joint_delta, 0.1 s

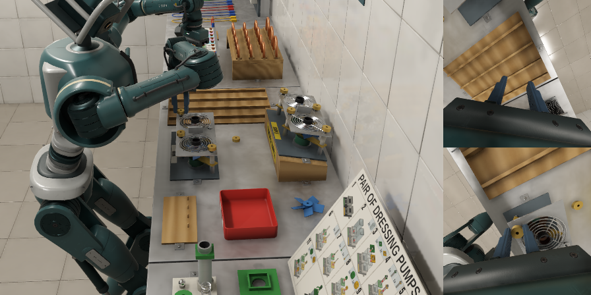R joints 105 -9 -96 97 -76 81 29, 290 132 103, 1 -1 -100, 97 -26 1, 24. L joints 120 79 -101 120 -76 103 -97, 347 351 177, -1 0 -100, -66 75 1, 42. Torso joints 353. Base. Camera 223 -1543 942, 10 86 -51, 99 -12 0

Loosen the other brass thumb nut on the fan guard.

R479503517501479524210476 L500499500500500500501500 B500500500
